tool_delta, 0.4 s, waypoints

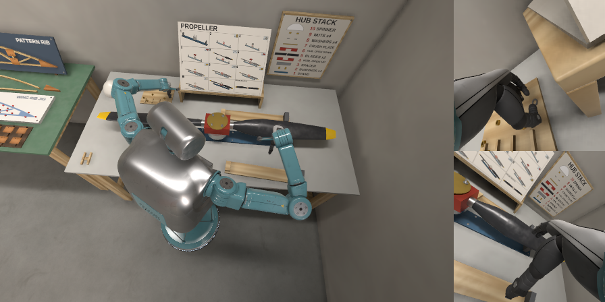R 268 906 549, 0 100 0, 31 0 95, 96, tips 15 -22 118, 21 115 118, 4 117 120. L -362 1180 1092, 0 100 0, 20 0 -98, 14, tips 17 -26 107, 17 -67 108, 7 -43 74. Base. Camera 1199, 4 88 47, 100 -4 0

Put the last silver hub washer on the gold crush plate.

R500500500499500500500t500500500m500500499 L500500520500500500499t500499500m500500500 B500500500
